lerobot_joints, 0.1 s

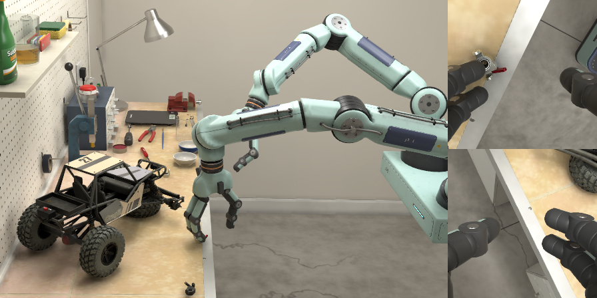R joints 21 48 42 97 130 -32 -99, 733 -52 137, 43 45 -79, 86 -48 19, 45, tips 0 -35 177, 15 32 178, -15 33 178. L joints -5 72 -11 34 -37 95 5, 783 203 41, -7 -2 -100, -87 -49 8, 77, tips 0 51 177, 15 -48 178, -15 -49 178. Torso joints 574. Camera 873 1725 860, -7 -93 -36, -100 5 4
{"right_j1.pos": 21.0, "right_j2.pos": 47.7, "right_j3.pos": 42.4, "right_j4.pos": 96.5, "right_j5.pos": 130.5, "right_j6.pos": -31.6, "right_j7.pos": -99.1, "right_grip.pos": 29, "right_thumb_x.pos": 0.0, "right_thumb_y.pos": -34.6, "right_thumb_z.pos": 177.0, "right_index_x.pos": 15.2, "right_index_y.pos": 32.2, "right_index_z.pos": 177.8, "right_middle_x.pos": -15.2, "right_middle_y.pos": 33.1, "right_middle_z.pos": 178.3, "left_j1.pos": -5.1, "left_j2.pos": 72.0, "left_j3.pos": -11.0, "left_j4.pos": 34.2, "left_j5.pos": -36.8, "left_j6.pos": 94.8, "left_j7.pos": 5.0, "left_grip.pos": 51, "left_thumb_x.pos": 0.0, "left_thumb_y.pos": 51.1, "left_thumb_z.pos": 176.7, "left_index_x.pos": 15.2, "left_index_y.pos": -47.7, "left_index_z.pos": 177.9, "left_middle_x.pos": -15.2, "left_middle_y.pos": -49.4, "left_middle_z.pos": 178.0, "t1.pos": 573.6}

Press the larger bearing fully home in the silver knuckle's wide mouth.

{"right_j1.pos": 20.9, "right_j2.pos": 47.8, "right_j3.pos": 42.5, "right_j4.pos": 96.3, "right_j5.pos": 130.6, "right_j6.pos": -31.7, "right_j7.pos": -99.1, "right_grip.pos": 30, "right_thumb_x.pos": 0.0, "right_thumb_y.pos": -34.5, "right_thumb_z.pos": 177.1, "right_index_x.pos": 15.2, "right_index_y.pos": 32.6, "right_index_z.pos": 177.8, "right_middle_x.pos": -15.2, "right_middle_y.pos": 33.0, "right_middle_z.pos": 178.4, "left_j1.pos": -5.0, "left_j2.pos": 72.5, "left_j3.pos": -11.1, "left_j4.pos": 33.6, "left_j5.pos": -36.8, "left_j6.pos": 95.2, "left_j7.pos": 4.8, "left_grip.pos": 52, "left_thumb_x.pos": 0.0, "left_thumb_y.pos": 51.2, "left_thumb_z.pos": 176.9, "left_index_x.pos": 15.2, "left_index_y.pos": -51.7, "left_index_z.pos": 178.9, "left_middle_x.pos": -15.2, "left_middle_y.pos": -49.6, "left_middle_z.pos": 178.4, "t1.pos": 573.4}
